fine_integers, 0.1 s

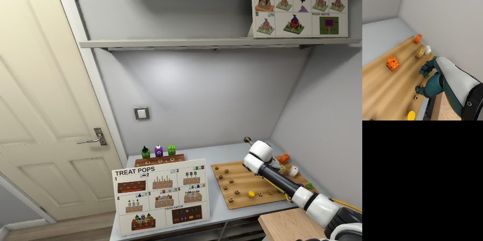R 318 -630 137, 1 -1 -100, -12 -99 1, 36, tips 15 21 125, 24 72 126, 7 72 125, -10 40 66, -21 39 59. Base. Head -23 33. Camera 71 -42 759, 77 -33 -54, -40 -92 0
31815,-63045,13691,31270,-1936,152,3556,1523,2123,12475,2399,7174,12593,684,7183,12532,-970,4000,6594,-2131,3913,5946,0,0,0,-4090,5744

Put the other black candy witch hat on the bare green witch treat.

27690,-68468,12290,30898,-5194,137,3544,1521,2045,12471,2395,7169,12595,680,7247,12529,-971,4001,6604,-2123,3940,5910,5,22,1,-4087,5747
